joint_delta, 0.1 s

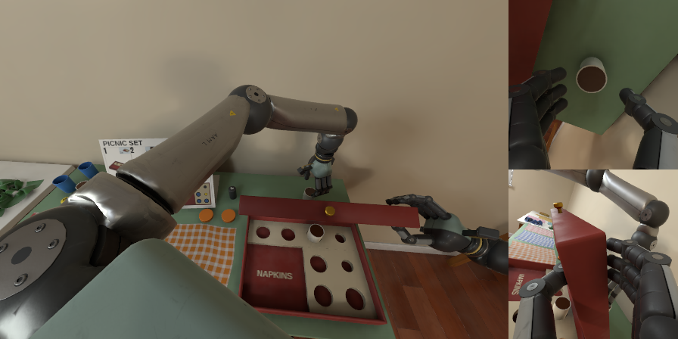R joints 42 55 -51 90 -38 67 106, 513 -135 284, -13 98 17, 89 4 46, 32, tips 0 -26 145, 23 24 147, 0 24 146, -23 25 147. L joints 96 6 -118 56 -71 20 14, 651 86 106, 0 1 -100, 63 78 0, 69, tips 0 44 145, 23 -42 147, 0 -42 146, -23 -42 147. Torso joints 775. Base. Head 32 46. Camera 124 41 682, 59 37 -72, 52 -85 0

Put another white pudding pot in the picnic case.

R503500498498499502499499t500502500i500500500m500500500r500499499 L485496497493510492501499t500500500i500500500m500501500r500499500 B500500500 E499500
